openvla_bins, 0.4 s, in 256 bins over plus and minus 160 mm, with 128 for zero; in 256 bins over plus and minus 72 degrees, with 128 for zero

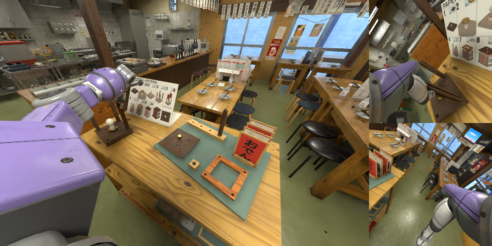R 504 190 82, 0 80 61, 65 -46 61, 96, tips 15 -12 123, 21 106 124, 4 106 125, -13 107 122. L -371 -94 711, -18 87 45, 74 42 -52, 1, tips 14 -39 122, 15 -65 125, 7 -45 63, -10 -43 56. Base. Head 40 37. Camera 555, 0 -80 -60

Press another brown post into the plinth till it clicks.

128 128 128 128 128 128 255 128 128 128 128 128 128 128 128 128 128 128 128 128 132 131 128 128 128 0 128 127 126 128 128 128 128 128 127 128 128 128 128 128 128 128 128
